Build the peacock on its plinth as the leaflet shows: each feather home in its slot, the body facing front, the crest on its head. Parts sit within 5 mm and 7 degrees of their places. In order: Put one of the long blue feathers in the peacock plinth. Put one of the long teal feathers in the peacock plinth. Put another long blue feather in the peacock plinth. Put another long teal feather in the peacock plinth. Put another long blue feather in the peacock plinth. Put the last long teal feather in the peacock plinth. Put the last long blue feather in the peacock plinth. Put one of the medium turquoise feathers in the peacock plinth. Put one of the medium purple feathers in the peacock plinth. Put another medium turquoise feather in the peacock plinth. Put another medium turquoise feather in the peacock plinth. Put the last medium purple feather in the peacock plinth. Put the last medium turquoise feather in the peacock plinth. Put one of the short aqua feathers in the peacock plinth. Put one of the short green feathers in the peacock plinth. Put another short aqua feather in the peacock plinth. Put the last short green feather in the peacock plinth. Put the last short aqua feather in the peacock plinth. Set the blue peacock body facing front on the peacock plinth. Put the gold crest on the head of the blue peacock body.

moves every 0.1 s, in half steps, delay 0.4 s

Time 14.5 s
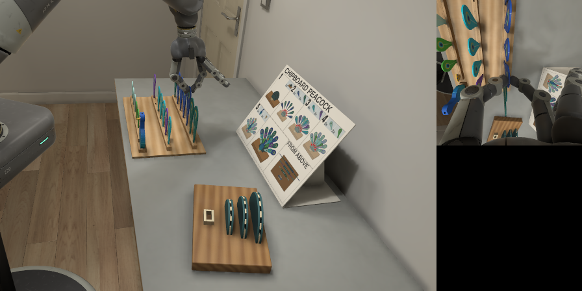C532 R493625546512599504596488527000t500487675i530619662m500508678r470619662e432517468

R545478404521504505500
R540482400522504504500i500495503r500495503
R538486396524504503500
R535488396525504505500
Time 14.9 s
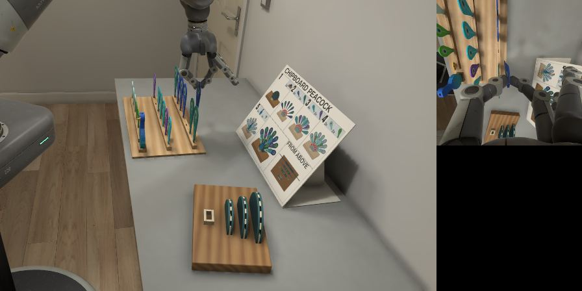C532 R503616532510599513596487524000t500487675i530610669m500508678r470610669e433510454

R534490396526504507500i500497501r500497501
R530494398526506507500
R527496397528506506500i500496502r500496502
R527496396528504506500i500495502r500495502
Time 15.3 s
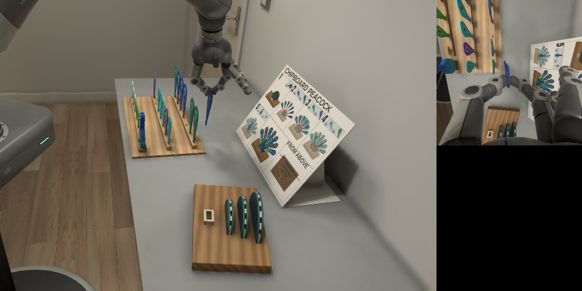C532 R511613510509595530597485519000t500487675i530605672m500508678r470605672e433504435

R526498391530504505500
R525502392531506507500i500496502r500496502
R523504393531506507500i500496502r500496502
R523506393530504505500
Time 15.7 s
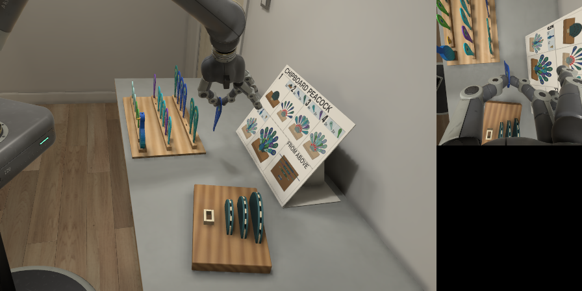C532 R518611488507588548598486512000t500487675i530601673m500508678r470601673e434504417

R523508393528504506500
R521510394528504506500
R521510394528504506500
R520512392526506507500
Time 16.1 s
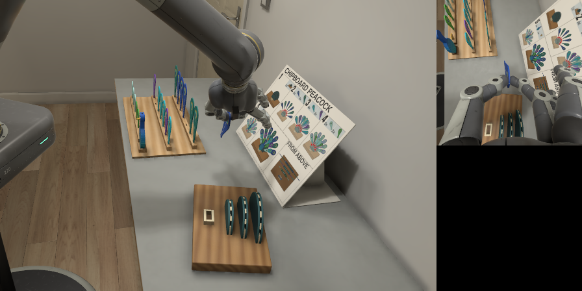C532 R523611465506575566599487505000t500487675i530596676m500508678r470596676e437509398

R521516394523504506500
R520518397522504504500
R520520397521504505500
R518522398518502504500
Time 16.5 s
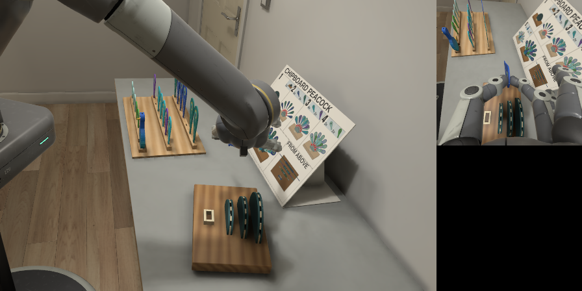C532 R528612441507560580600490499000t500487675i530594677m500508678r470594677e440520380

R519524399515502503500
R522528400513502502500
R522530400507502501500
R523534402
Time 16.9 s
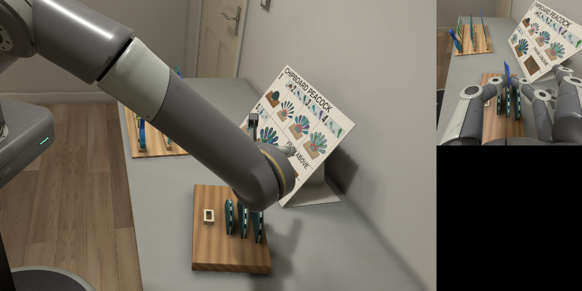C532 R532616418507546588600494495000t500487675i530594677m500508678r470594677e444535365

R522538409
R524542417
R525544428
R523544445
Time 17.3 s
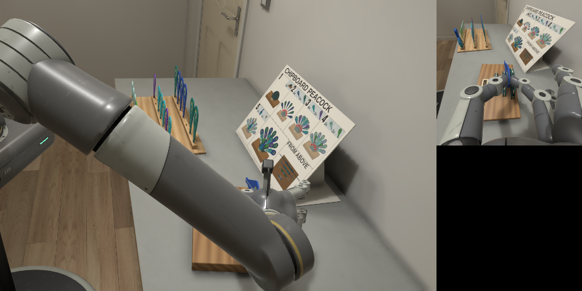C532 R537622395508540591600496493000t500487675i530594677m500508678r470594677e447553357

R520540460
R516534478
R512528493
R507516501
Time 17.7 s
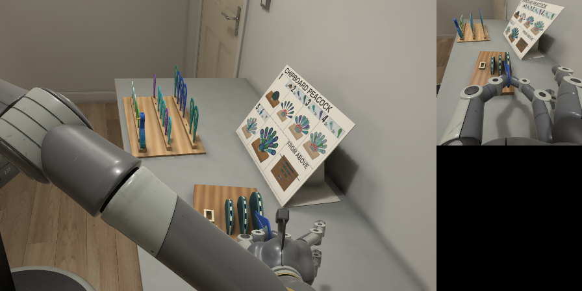C532 R542631377508540591600496493000t500487675i530594677m500508678r470594677e454574356

R503506501
hold
hold
hold
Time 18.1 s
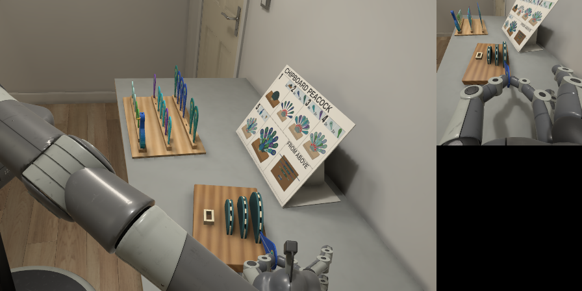C532 R545638373508540591600496493000t500487675i530594677m500508678r470594677e458588360

R500500504
R500502509
R498504510500502500500
R497504511
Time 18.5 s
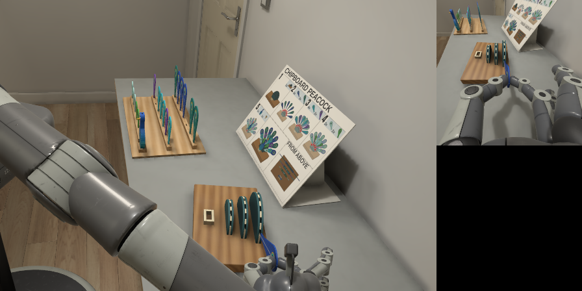C532 R545639373508540591600496493000t500487675i530594677m500508678r470594677e458588360

R498502510
R500504509
R500504509
R500502509
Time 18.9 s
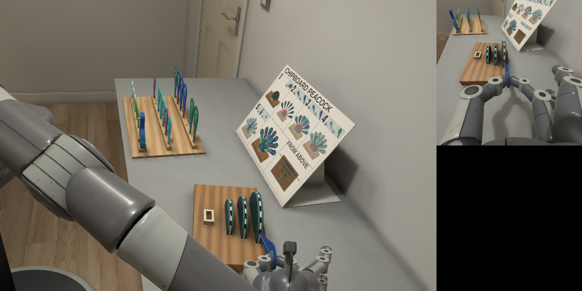C532 R545639375509540591600496493000t500487675i530594677m500508678r470594677e456584358

R499504512
R499504512
R498504510
R500504509
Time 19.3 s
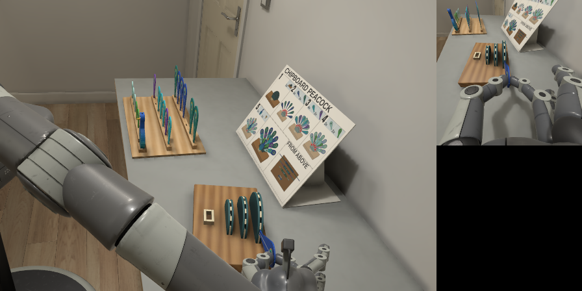C532 R545640377509540591600496492000t500487675i530594677m500508678r470594677e456582358

R500506509
R501504511
R498502510
R499502507
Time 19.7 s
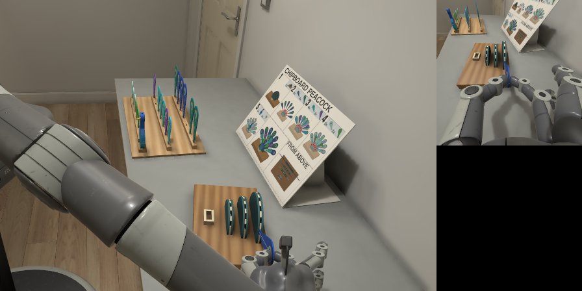C532 R545641379509540591600496492000t500487675i530594677m500508678r470594677e456580358

hold
hold
Rt500508497m500488495
Rt500504499m500494498
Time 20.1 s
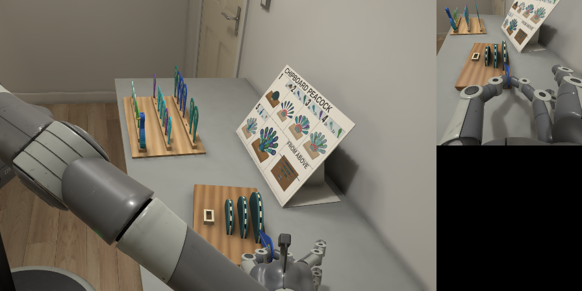C532 R545642381509540591600496492000t500487675i530594677m500508678r470594677e455579357

Rt500499500m500501500
Rt500498500m500502500
R499502503t500497500m500503500
R498500501t500496500m500503500
R498494488t500495500i500511494m500506500r500511494
R497486477t500497500i500517491r500517491
R493474486t500498500i500517490r500517490
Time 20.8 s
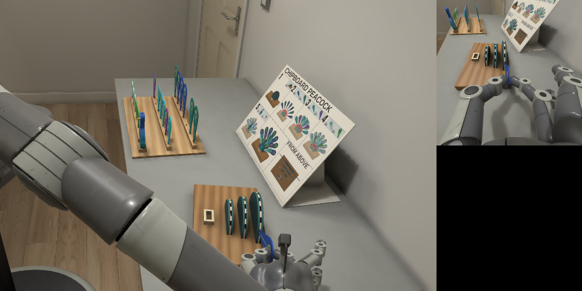C532 R545642381509540591600496492001t500486675i530594677m500511678r470594677e456579358

R489460508497500499500t500498500i500516489m500502500r500516489
R486448537492498497500i500514489r500514489
R482444559487498498500i500512491m500501500r500512491
R475448577483496498500
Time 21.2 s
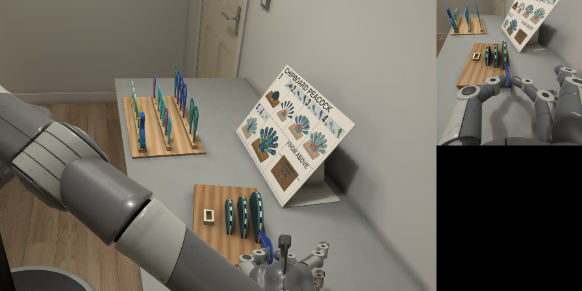C532 R544641379509540591600496492010t500482675i530603672m500515678r470603672e455579357

R470452586480496497500i500503497r500503497
R470458593478496498500
R468464598478496498500i500500499r500500499
R468470598476494497500i500505496r500505496
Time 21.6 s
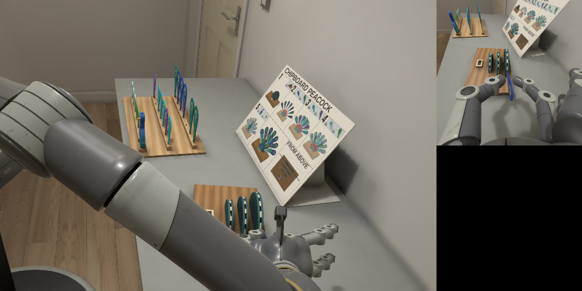C532 R541629388509546589600493494014t500480676i530623658m500517678r470623658e449554358

R465474597475494495500i500505496r500505496
R466478599473494496500
R465480602473494496500
R464484603473494496500
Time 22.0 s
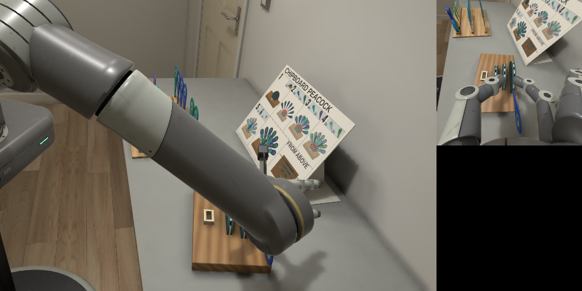C532 R534621409507559580600491498014t500480676i530620661m500517678r470620661e442530370

R463488601471494497500
R464490600470494495500
R464492603470494495500
R464496603470494495500
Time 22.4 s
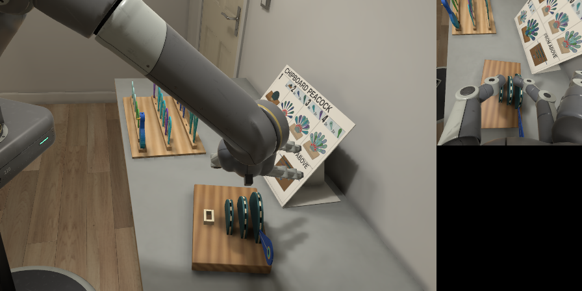C532 R526617431507574567599487504014t500480676i530624657m500517678r470624657e436513387

R464498603472496494500
R464498600473496496500
R464500600473494496500
R466502604473494496500
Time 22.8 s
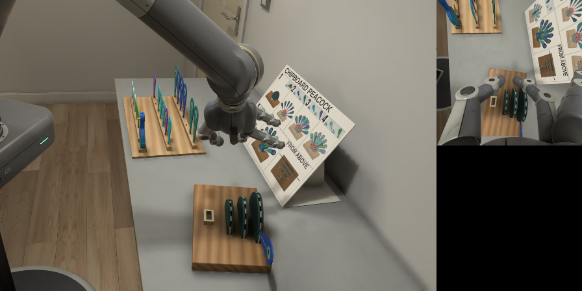C532 R518616453507587549598486511014t500480676i530625657m500517678r470625657e430503406

R467504605475496495500
R468506603477496494500
R468508603478496496500
R473510603480496497500
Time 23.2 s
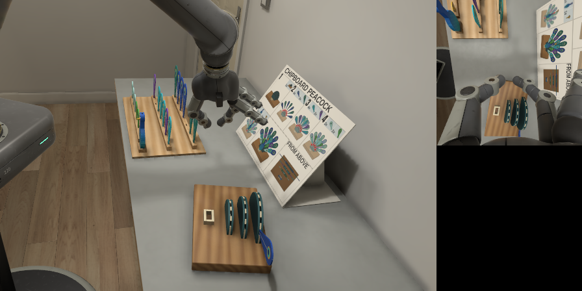C532 R510616475508595531597486518014t500480676i530625657m500517678r470625657e427500422

R476512601482496496500
R481514589485496497500
R485514575490498498500
R493516551495498498500
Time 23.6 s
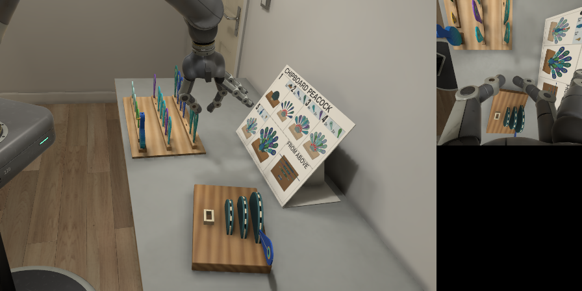C532 R503618498510599514596487523014t500480676i530625657m500517678r470625657e429502437

R497516529
R498510513
R499504503
hold
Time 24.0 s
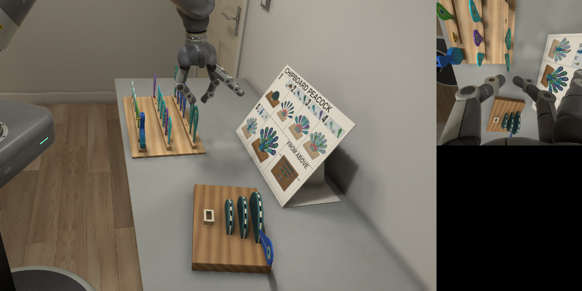C532 R500620515511599504596488526014t500480676i530625657m500517678r470625657e431507448

hold
R502514499
R502528499
R502534499
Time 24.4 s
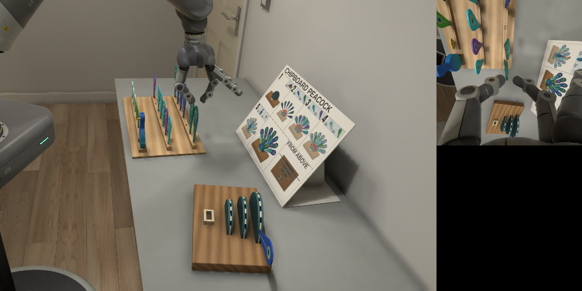C532 R499623519512599504596488527014t500480676i530625657m500517678r470625657e433509451

R501532497t500503500m500496500
R499522498t500504500m500495500
R500508500m500495500
R500502500t500504500m500495500
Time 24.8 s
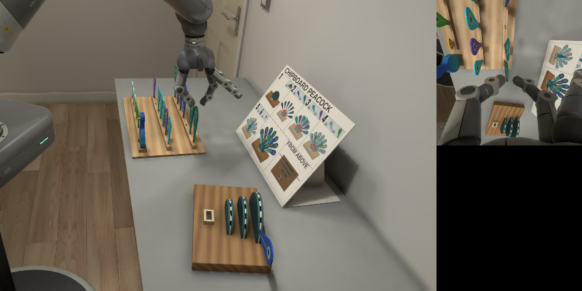C532 R500627519512599504596488527014t500480676i530625657m500517678r470625657e434510452

Rt500504500m500495500
Rt500504500m500495500
R500496500t500504500m500496500
R498482501t500501500m500497499
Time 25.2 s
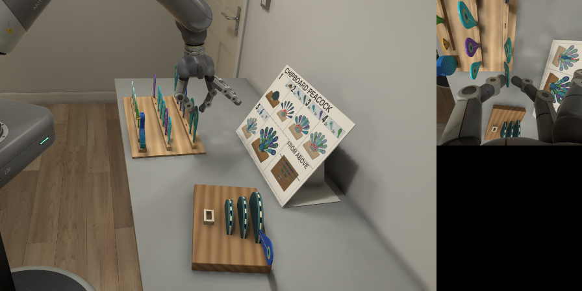C532 R500631519512599504596488527006t500483675i530625657m500513678r470625657e436511453

R499468498t500504498i500498502m500492496r500498502
R507462487t500507496i500493506m500486493r500493506
R516462474501502502500t500509496i500492507m500486493r500492507
R527468448505502502500t500509496i500492507m500486493r500492507
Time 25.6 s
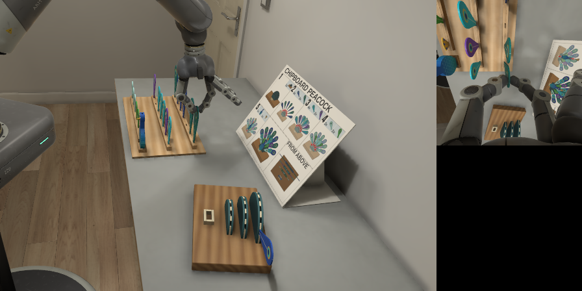C532 R500630519512599504596488527000t500486676i530625657m500510679r470625657e435511452

R534474423510502502500i500492506m500486494r500492506
R537478406513504502500i500492506r500492506
R536482400514504504500i500493505r500493505
R535486398515504503500i500493504r500493504
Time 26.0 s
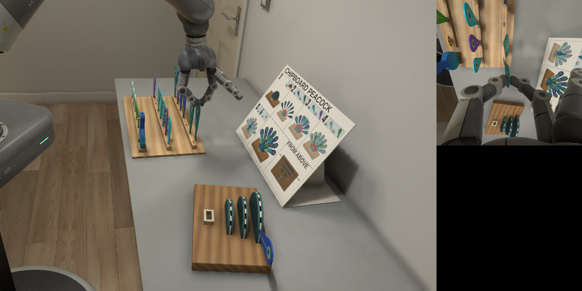C532 R502622515512599505596488526000t500487675i530619662m500508678r470619662e433507447

R532488397517506502500i500497502r500497502
R531488396518506504500i500497502r500497502
R529488397518506504500i500495503r500495503
R529490397518506504500i500497502r500497502
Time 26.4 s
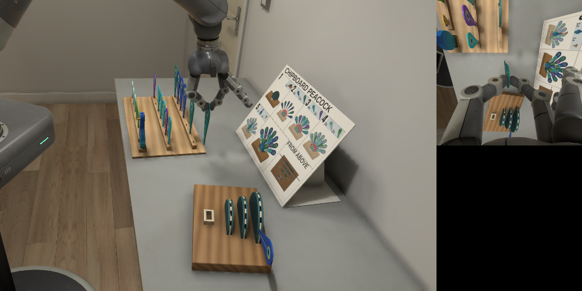C532 R510618494510598514597487522000t500487675i530610669m500508678r470610669e431503433

R528492395521506505500
R527494393521506505500i500499500r500499500
R527494393521506505500i500500499r500500499e509514427
R527494396521506505500i500499500r500499500
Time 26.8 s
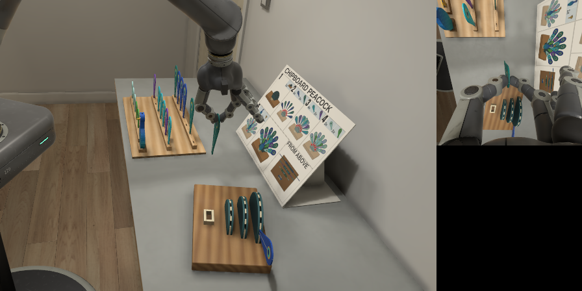C532 R517615472509596527598486516000t500487675i530604672m500508678r470604672e430501419

R527496393520506503500i500496502r500496502
R528498395520506503500i500494503r500494503
R527500396521506505500
R529502397520506503500
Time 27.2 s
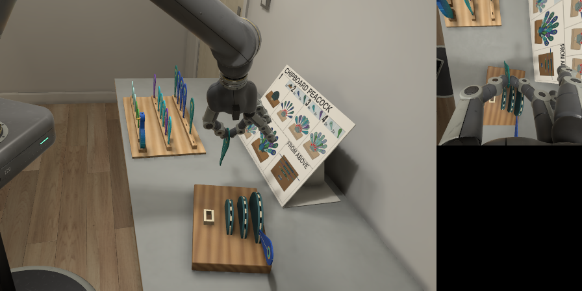C532 R523613449508591541599487510000t500487675i530603673m500508678r470603673e432504403

R529502397520506503500i500497501r500497501
R530504398518506504500
R533508399515504503500
R535512403514504501500
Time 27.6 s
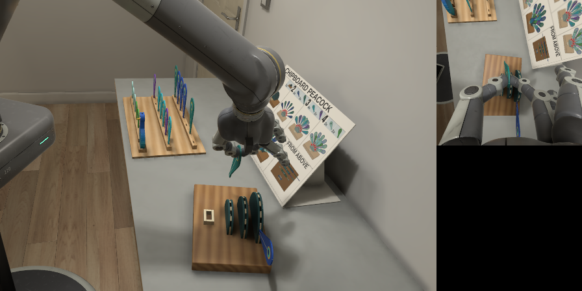C532 R529613425507583555599489504000t500487675i530598675m500508678r470598675e436512389

R537516406513504502500
R533520421510504502500
R532524440507502501500
R523522466
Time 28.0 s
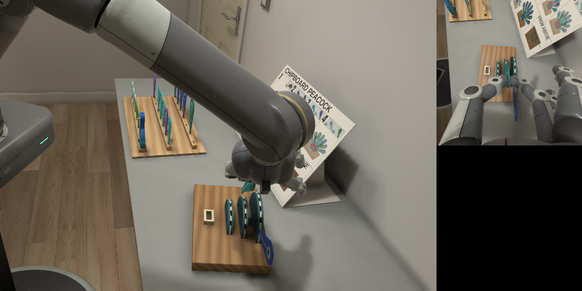C532 R536613403508576565600491499000t500487675i530595676m500508678r470595676e442524375

R515522485
R507512496500502500500
hold
hold
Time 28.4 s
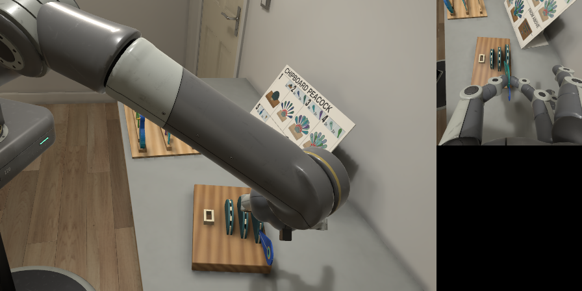C532 R543618387508571570600492497000t500487675i530595676m500508678r470595676e449539368

hold
R501500502
R500502504
R500504509501502497500
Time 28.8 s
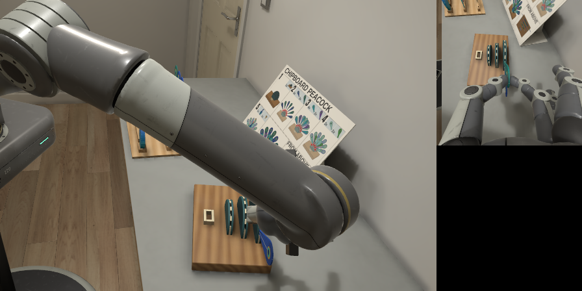C532 R544620386508571570600493496000t500487675i530595676m500508678r470595676e449540368

R501506511
R499506507
R499508507
R499508507
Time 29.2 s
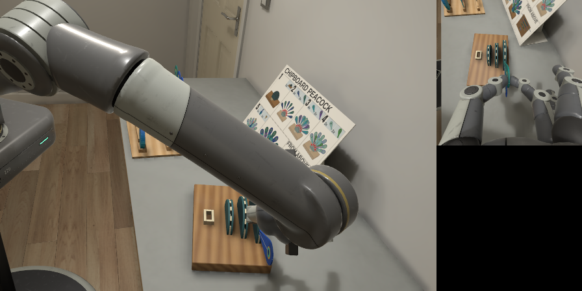C532 R544620386509571570600492496000t500487675i530595676m500508678r470595676e449540368

R500506509
R500506509
R499508507
R499508507
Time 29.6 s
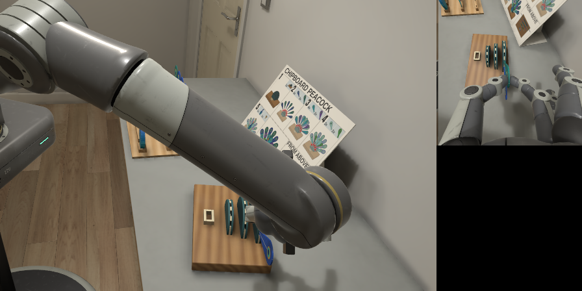C532 R544622389510571570599491495000t500487675i530595676m500508678r470595676e449539368

R499508507
R499508507
R499508507
R499508507
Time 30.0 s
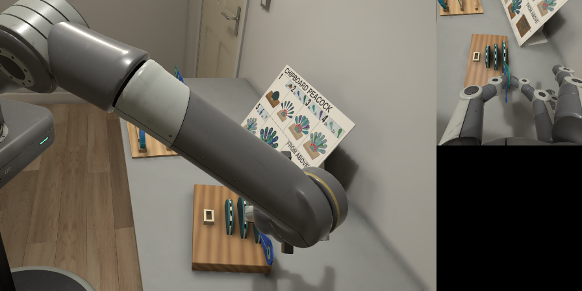C532 R544624390510571570599491495000t500487675i530595676m500508678r470595676e449539368

R501506506
hold
hold
Rt500508497i500499500m500489495r500499500
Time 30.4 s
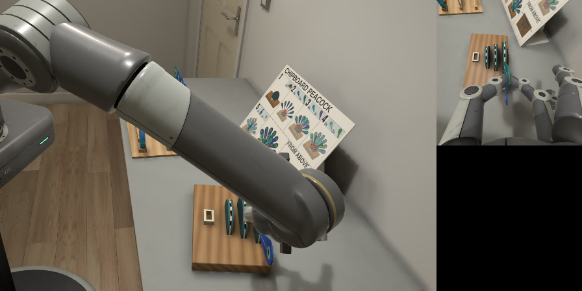C532 R544626392510571570599491495000t500487675i530595676m500508678r470595676e449539368

Rt500503499m500495498
Rt500499500i500501500m500501500r500501500
Rt500498500i500501500m500502500r500501500
R498500501t500497500m500503500
R497500499t500496500m500503500
R497490490t500494500i500512494m500506500r500512494
R496478484t500497500i500518489r500518489
R489466497497500499500i500519489m500504500r500519489
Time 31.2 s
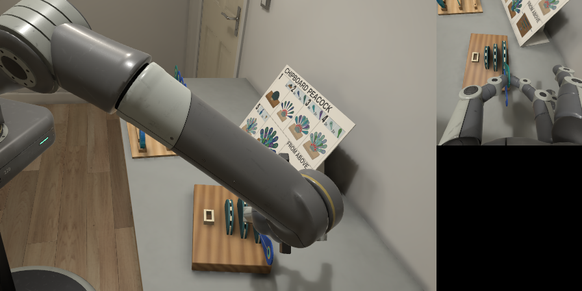C532 R544626392510571570599491495002t500485675i530596676m500510678r470596676e449539368

R480458522t500499500i500516489m500503500r500516489
R471456556495498498500i500512491r500512491
R466462581492496497500i500507494r500507494
R463470594490496498500
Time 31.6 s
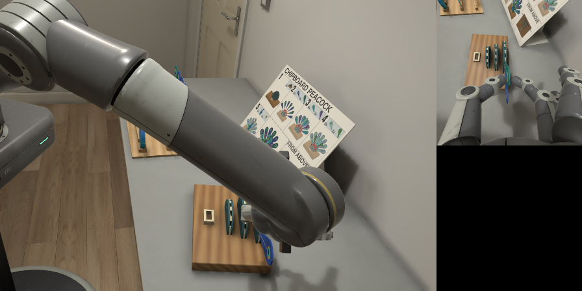C532 R543622391510571569599491495012t500481675i530611667m500516678r470611667e447536369

R464480598488498499500i500505496r500505496
R464488600488496499500
R466492604488496499500
R468498603486496499500
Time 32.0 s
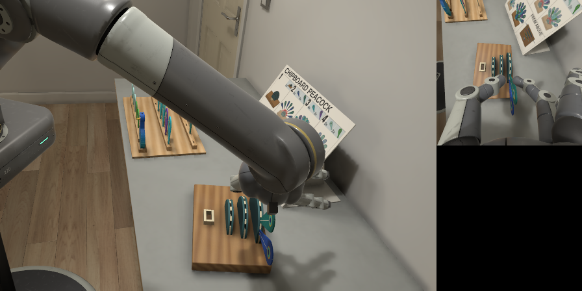C532 R536614407510575566599489497014t500480675i530621660m500518678r470621660e440521377

R466500604486494499500
R466502604486494499500
R468504603486496499500
R468506603485496497500
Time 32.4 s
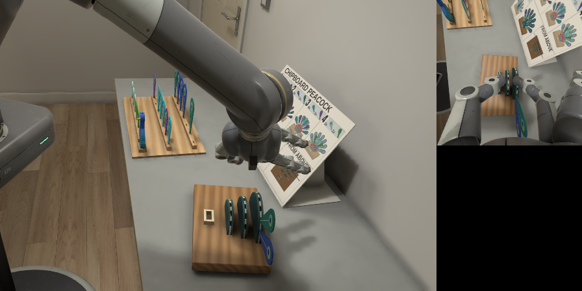C532 R529612426510580559599488500014t500480675i530624657m500518678r470624657e436512387

R468508603485494497500
R468510603483494498500
R468510603483496498500
R467512605483496498500
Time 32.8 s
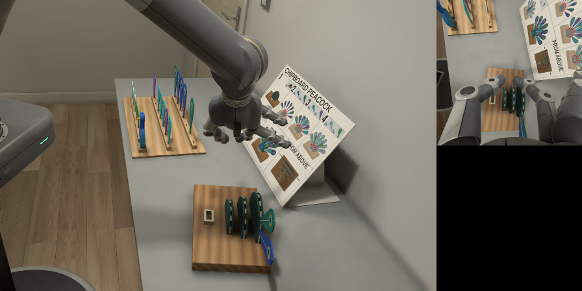C532 R521614452509587549599487505014t500480675i530624657m500518678r470624657e431504403

R468512603485494497500
R468512603485494497500
R468512603483496498500
R468512603485496497500
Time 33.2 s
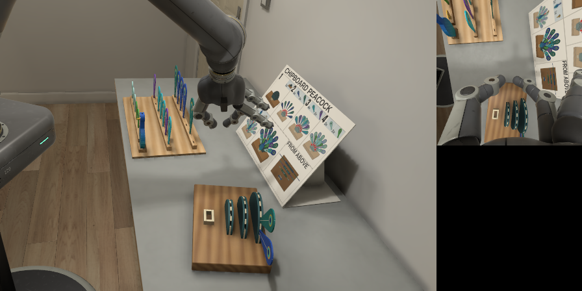C532 R514616475509592538599486511014t500480675i530624657m500518678r470625657e430501417

R468512603485496497500
R468510603485496497500
R469510604485494497500
R469510604486494496500
